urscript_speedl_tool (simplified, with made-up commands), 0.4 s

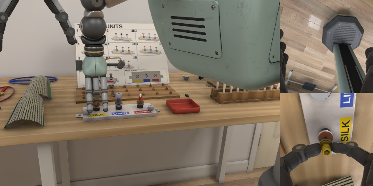R -138 302 772, 0 100 -1, 23 -1 -97, 14, tips 0 -17 129, 23 91 139, 0 14 131, -23 91 139. L -209 74 514, 0 100 0, 81 0 59, 126, tips 0 76 145, 23 -74 147, 0 -74 147, -23 -74 147. Base. Camera 356, 1 34 94, 100 -2 0

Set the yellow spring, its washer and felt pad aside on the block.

right: speedl(in_tool([0.002, 0.000, -0.057, 0.00, 0.00, 0.00]), a=5)
right: rq_move(255)
right: set_thumb([0.000, 0.000, 0.000])
right: set_index([0.000, 0.003, -0.003])
right: set_middle([0.000, -0.003, -0.001])
right: set_ring([0.000, 0.000, 0.000])
left: speedl(in_tool([0.000, 0.000, 0.000, 0.00, 0.00, 0.00]), a=5)
left: rq_move(0)
left: set_thumb([0.000, 0.000, 0.000])
left: set_index([0.000, 0.000, 0.000])
left: set_middle([0.000, 0.000, 0.000])
left: set_ring([0.000, 0.000, 0.000])
set_base([0.000, 0.000, 0.000])
